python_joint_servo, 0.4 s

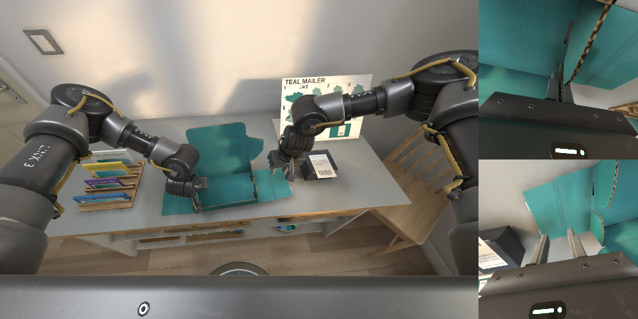R joints 96 22 -116 110 -61 -11 -13, 499 -150 103, 15 6 -99, -14 99 4, 36. L joints 86 17 -126 118 -64 -48 19, 473 170 34, 47 2 -88, -14 99 -5, 2. Torso joints 776. Base. Head 0 53. Camera 124 0 664, 61 0 -80, 0 -100 0
right.servo_j([1.672, 0.387, -2.032, 1.917, -1.068, -0.195, -0.224])
right.gripper.move(0.036)
left.servo_j([1.499, 0.295, -2.200, 2.064, -1.126, -0.836, 0.337])
left.gripper.move(0.002)
torso.move(0.776)
base.move(0.000, 0.000, 0.000)
head.move(0.002, 0.919)

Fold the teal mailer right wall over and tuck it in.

right.servo_j([1.619, 0.511, -2.112, 1.668, -1.003, 0.018, -0.580])
left.servo_j([1.484, 0.354, -2.192, 2.073, -1.041, -0.865, 0.246])
left.gripper.move(0.000)
torso.move(0.777)
